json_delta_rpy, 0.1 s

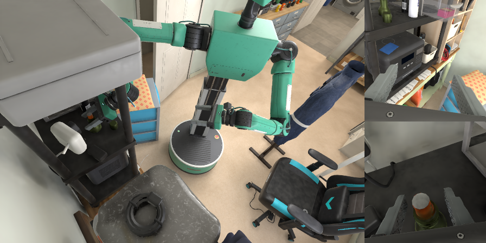R 620 -627 1334, 45 -72 -53, -85 -53 0, 55. L 490 -185 1326, -16 -95 -28, -98 17 -2, 80. Camera 1043 -282 2021, -58 5 -81, -10 99 13

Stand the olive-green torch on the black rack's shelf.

{"right": {"position": {"x": -1.6, "y": 2.5, "z": 1.8}}}
